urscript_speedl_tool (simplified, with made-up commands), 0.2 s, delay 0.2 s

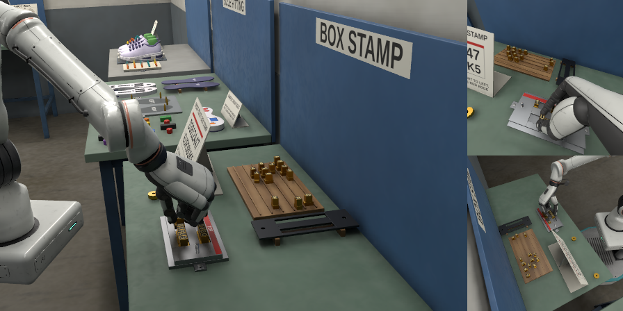R -133 514 1006, -21 91 35, 97 17 16, 2, tips 21 49 177, 23 82 178, 9 63 95, -14 59 84, -30 57 76. Base. Camera 563, -1 35 94, 100 4 0

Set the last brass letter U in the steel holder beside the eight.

speedl(in_tool([0.002, -0.011, 0.006, -0.46, 0.02, -0.19]), a=5)
rq_move(255)
set_thumb([0.009, 0.004, 0.005])
set_index([0.000, 0.000, 0.000])
set_middle([0.000, 0.000, 0.000])
set_ring([0.000, 0.000, 0.000])
set_little([0.000, 0.000, 0.000])
set_base([0.000, 0.000, 0.00])
